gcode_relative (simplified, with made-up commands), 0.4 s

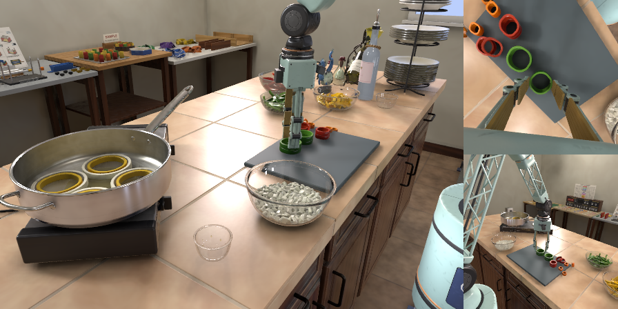R 53 -571 62, 0 0 -100, 75 66 0, 65. Base. Camera 1004 -106 493, -73 -53 -43, -59 81 0

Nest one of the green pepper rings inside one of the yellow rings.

G91 G1 X3.4 Y-1.2 Z11.9 A0.0 B0.0 C0.0 S61.3
